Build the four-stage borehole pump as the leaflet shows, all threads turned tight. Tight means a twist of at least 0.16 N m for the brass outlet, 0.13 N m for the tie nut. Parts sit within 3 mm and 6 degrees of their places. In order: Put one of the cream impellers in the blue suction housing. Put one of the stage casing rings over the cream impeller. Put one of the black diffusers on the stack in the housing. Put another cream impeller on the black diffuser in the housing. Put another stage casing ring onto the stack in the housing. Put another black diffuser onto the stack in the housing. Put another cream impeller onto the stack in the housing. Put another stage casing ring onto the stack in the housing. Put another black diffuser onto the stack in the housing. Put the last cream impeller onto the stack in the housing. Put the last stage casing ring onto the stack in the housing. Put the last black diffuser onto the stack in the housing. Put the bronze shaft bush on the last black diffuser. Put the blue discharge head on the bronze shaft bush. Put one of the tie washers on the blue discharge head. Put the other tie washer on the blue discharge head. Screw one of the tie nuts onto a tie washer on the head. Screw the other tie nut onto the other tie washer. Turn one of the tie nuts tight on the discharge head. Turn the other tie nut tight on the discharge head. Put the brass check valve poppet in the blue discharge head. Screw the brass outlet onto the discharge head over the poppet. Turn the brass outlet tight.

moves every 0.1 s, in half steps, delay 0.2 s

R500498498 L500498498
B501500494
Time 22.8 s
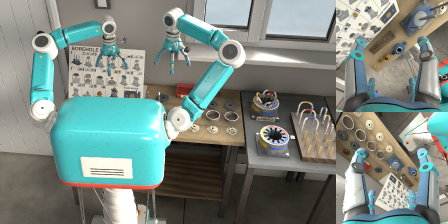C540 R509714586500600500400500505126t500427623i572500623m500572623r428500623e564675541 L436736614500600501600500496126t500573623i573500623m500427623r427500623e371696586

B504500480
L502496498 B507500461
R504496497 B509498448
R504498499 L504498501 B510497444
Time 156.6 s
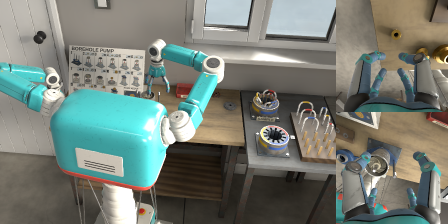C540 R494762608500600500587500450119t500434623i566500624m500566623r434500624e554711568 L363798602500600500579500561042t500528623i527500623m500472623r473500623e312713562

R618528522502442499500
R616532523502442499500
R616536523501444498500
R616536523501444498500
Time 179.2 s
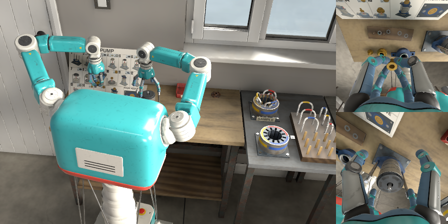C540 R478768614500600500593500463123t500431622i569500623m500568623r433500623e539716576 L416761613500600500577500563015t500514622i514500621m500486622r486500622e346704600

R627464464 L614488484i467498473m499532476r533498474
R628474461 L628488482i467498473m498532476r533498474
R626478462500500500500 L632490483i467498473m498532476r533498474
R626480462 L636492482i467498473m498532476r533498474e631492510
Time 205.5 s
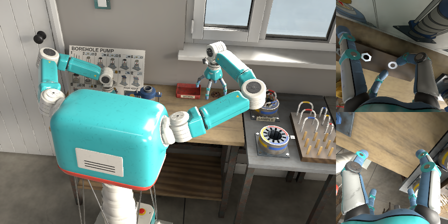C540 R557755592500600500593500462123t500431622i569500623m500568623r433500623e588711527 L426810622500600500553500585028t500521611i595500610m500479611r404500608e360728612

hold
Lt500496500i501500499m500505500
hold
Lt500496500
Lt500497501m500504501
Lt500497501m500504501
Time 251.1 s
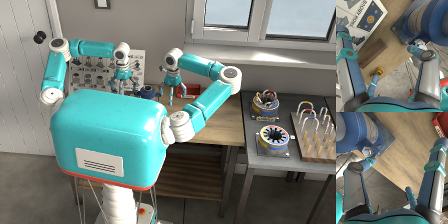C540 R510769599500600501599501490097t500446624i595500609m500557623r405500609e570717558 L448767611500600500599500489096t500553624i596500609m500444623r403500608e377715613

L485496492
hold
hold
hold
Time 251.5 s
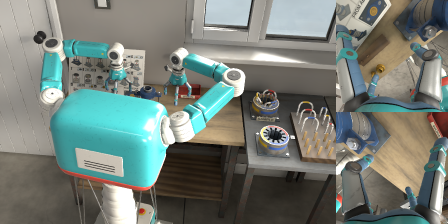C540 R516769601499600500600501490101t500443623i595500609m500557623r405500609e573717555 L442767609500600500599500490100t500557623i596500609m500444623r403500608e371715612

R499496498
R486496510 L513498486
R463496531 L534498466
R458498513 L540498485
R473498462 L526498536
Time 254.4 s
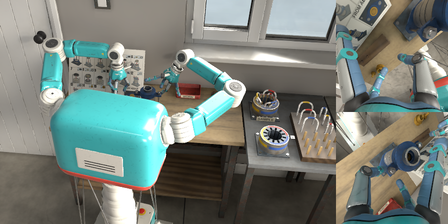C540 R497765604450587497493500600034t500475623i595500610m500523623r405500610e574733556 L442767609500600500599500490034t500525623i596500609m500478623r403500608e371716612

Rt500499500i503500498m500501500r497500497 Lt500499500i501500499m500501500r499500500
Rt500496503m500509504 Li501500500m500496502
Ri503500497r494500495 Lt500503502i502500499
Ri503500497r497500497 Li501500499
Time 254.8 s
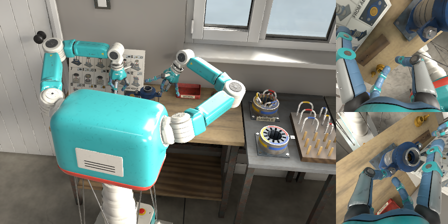C540 R497765604450586496491500600007t500487619i592500612m500507617r408500612e574733556 L442767609500600500599500490018t500518621i594500610m500487620r405500610e371715612

Ri503500497m500503501r497500497
Ri502500498r498500498
R499498498 Lm500499500
R493508498 Li502500498
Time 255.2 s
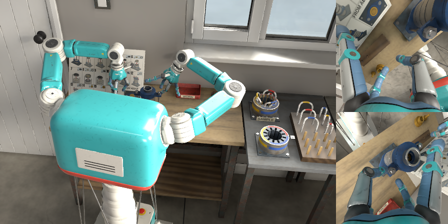C540 R497765604450586496491500600028t500479623i593500612m500520623r406500611e574733556 L442767609500600500599500490027t500521623i595500610m500480623r404500609e371715612

R487518499499502498500i504500496 Li502500498
R485518500r497500497 Li502500498
R487514499 Li502500498
Rr498500498 Li502500498
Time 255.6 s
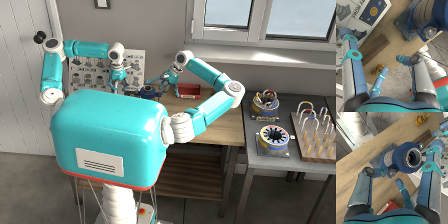C540 R496767604450587496492500600028t500479623i592500613m500521623r406500611e574734557 L443767609500600500599500490028t500521623i592500612m500479623r404500609e371716612

R498500499 Li502500498
hold
hold
Rt500506500m500495500 Li504500497
hold
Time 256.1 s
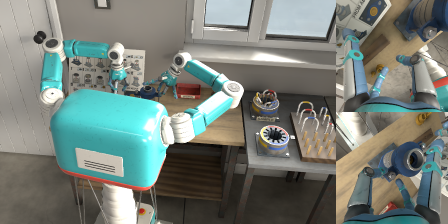C540 R494769604451587496492500600028t500479623i592500612m500521623r407500611e573735557 L442767609500600500599500490028t500521623i590500614m500479623r404500609e371715612

Rt500506500m500495500
Rt500506500m500494500 Li503500497
Rt500506500m500495500 Li503500497
Rt500500499m500494500 Li503500497
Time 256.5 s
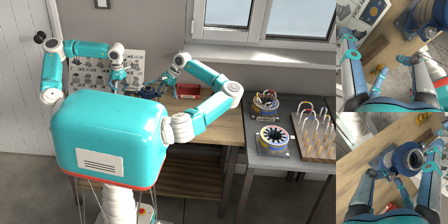C540 R494769604450587496492500600018t500485624i592500612m500516623r407500611e573735557 L442767609500600500599500490028t500521623i593500611m500479623r404500609e371715612

Rt500503498m500498499
Rt500515491i503500498m500481488r498500499 Li503500497
Rt500527483i501500500m500468474r501500501 Li503500497
Rt500533474i497500502m500461462r504500503
Ri494500504m500460461r505500504
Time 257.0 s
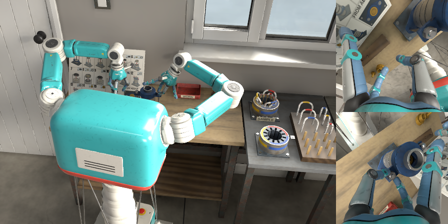C540 R494769604450587496492500600013t500486624i593500612m500513623r406500611e573735557 L442767609500600500599500490028t500521623i593500612m500479623r404500609e371716612

Ri494500504r505500504 Li506500495
R499500498i497500502r505500504
R498500499r505500504 Li503500497
R498500499500512500500 Li502500498
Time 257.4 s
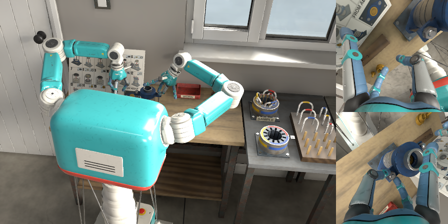C540 R494769604450587496492500600013t500486624i585500617m500513623r410500614e573735557 L442767609500600500599500490028t500521623i593500612m500479623r404500609e371716612

R497500497500534500500
R499500496500552500500 Li502500498
R499500496500556500500 Li503500497
R498500499500558500500
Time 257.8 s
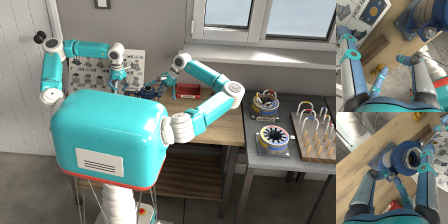C540 R494769604450587500499500600013t500487624i583500619m500513623r415500617e574734556 L443767609500600500599500490028t500521623i594500610m500479623r404500609e371716612

R498500499499558502500
R500502500499558502500
R500502500500560500500t500529477i502500499m500459459
R502502499500548500500
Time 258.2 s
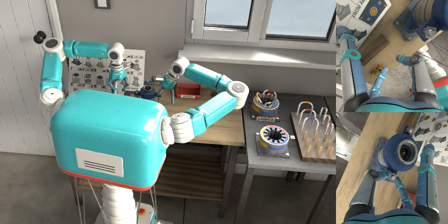C540 R494769603455587522543500590011t500489622i583500619m500514624r415500618e578731552 L442767609500600500599500490028t500521623i594500610m500479623r404500609e371716612

R506500500498524501500
hold
hold
Rt500516490m500475483
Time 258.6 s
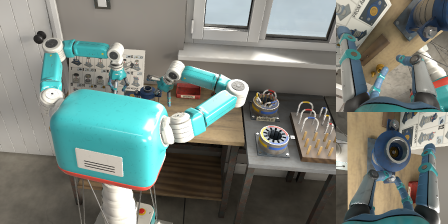C540 R493769604463586535568499573011t500490622i584500618m500514624r415500618e577729552 L442767609500600500599500490028t500521623i594500610m500479623r404500609e371716612

Rt500499500m500499500
Rt500498500m500501500
Rt500498500m500503500
R502502499t500498500m500504500
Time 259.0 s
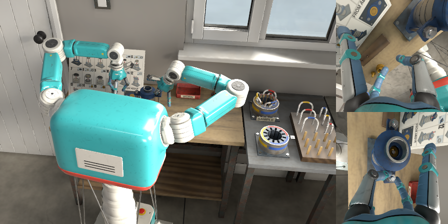C540 R493769604463586535568499573012t500489622i584500618m500514624r415500618e577729552 L442767609500600500599500490028t500521623i594500610m500479623r404500609e371715612

Rt500494500i503500498m500507500r497500498
Rt500492500i507500495m500505499r494500496
Rt500491501i507500494r492500494
Rt500492502i505500496m500501499r493500494
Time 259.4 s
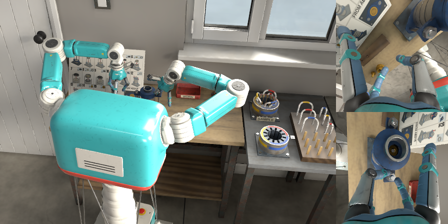C540 R494769604464586535569500572019t500485622i585500618m500518624r415500617e577729552 L442767609500600500599500490028t500521623i594500610m500479623r404500609e371715612

Rt500493502i503500497r494500495
R499498498499482498500t500494502i504500497r497500497
R502496499499452498500t500494502r494500495
R503494503500430500500r497500497
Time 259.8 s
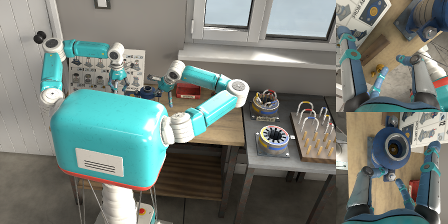C540 R494770604464586535569500572028t500479622i589500615m500520623r409500613e577729552 L443767609500600500599500490028t500521623i594500610m500479623r404500609e371716612

R503494503500422500500t500503500i503500497r497500497
R501496502502422499500t500506500i503500497r497500497
R499498502502422499500i503500497r498500498
R499498504502420499500i506500495r498500498
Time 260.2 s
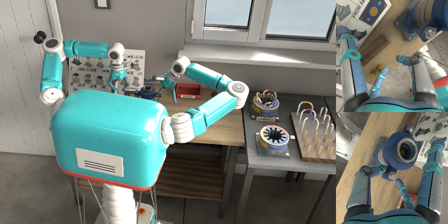C540 R494769604453587514530500595033t500474624i592500612m500520623r407500611e577732553 L443767609500600500599500490028t500521623i594500610m500479623r404500609e371715612

R499498504502420499500e456504543
R499496502502440499500i503500497r498500498
R498496499500472500500i502500498r495500496
hold
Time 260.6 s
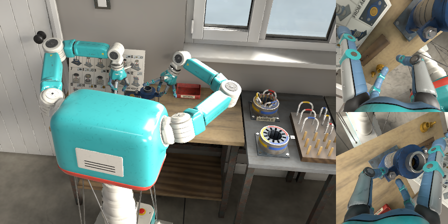C540 R494769604452587485471500596027t500480624i595500610m500520623r408500613e569735561 L443767609500600500599500490028t500521623i594500610m500479623r404500609e371715612

Rt500500499i503500497
hold
hold
Ri502500498
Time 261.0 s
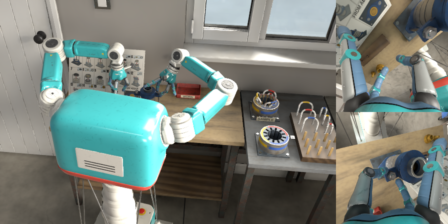C540 R494769604454587479459500591027t500480624i594500610m500520623r405500610e567735563 L442767609500600500599500490028t500521623i594500610m500479623r404500609e371715612

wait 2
Rt500504500m500495500
R499496498
Rt500504500m500495500
Rt500504501m500495500
Rt500504501m500495500
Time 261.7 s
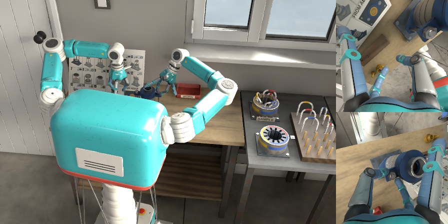C540 R494769604454587480460500591021t500483623i594500611m500517623r404500609e567735563 L442767609500600500599500490028t500521623i594500610m500479623r404500609e371715612

Rt500499500m500495500
hold
Rt500509496i502500499m500489494r501500500
Rt500511496i500500499m500489493r502500502
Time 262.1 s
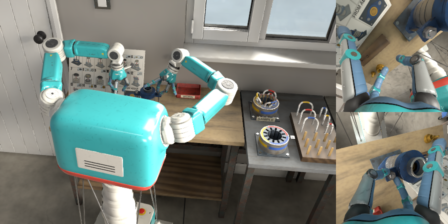C540 R494769604454587480460500591016t500484624i594500611m500513624r404500609e567735563 L442767609500600500599500490028t500521623i594500610m500479623r404500609e371715612

R499500496t500511496i499500501m500488493r503500502
Rt500510495i496500503m500486492r502500502
R498500499t500510495i495500504m500484491r503500502
R498500499500512500500t500511494i495500504m500483490r505500504
